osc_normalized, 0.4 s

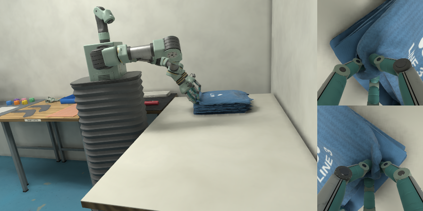R 551 -5 87, 57 -9 -82, -80 13 -58, 7, tips 0 -3 147, 4 14 148, -16 7 142. L 583 166 88, 57 -11 -82, 80 -15 58, 10, tips 0 6 146, -2 -11 146, -21 -3 142. Base. Camera 385 -1410 471, -6 96 -27, 99 3 -12

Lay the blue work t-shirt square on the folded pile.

[-0.048, 0.008, -0.017, 0.000, 0.000, 0.000, 0.70, 0.000, 0.000, 0.000, 0.000, 0.000, 0.000, 0.000, 0.000, 0.000, -0.049, 0.006, -0.013, 0.000, 0.000, 0.000, 0.76, 0.000, 0.000, 0.000, 0.000, 0.000, 0.000, 0.000, 0.000, 0.000, 0.000, 0.000, 0.000]
